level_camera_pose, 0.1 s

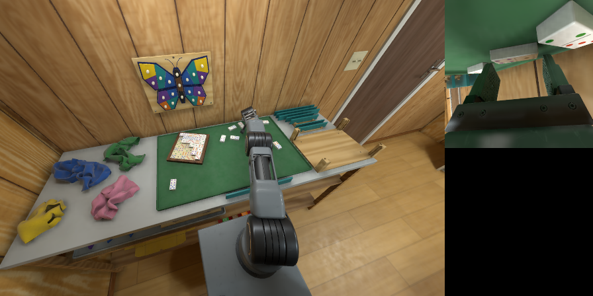R 202 649 837, 27 74 61, -91 0 41, 67. Base. Camera 689, 0 75 67, 100 0 0
R551662459527574561409500541067 B500500500

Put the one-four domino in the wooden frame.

R551663459527574561409500541049
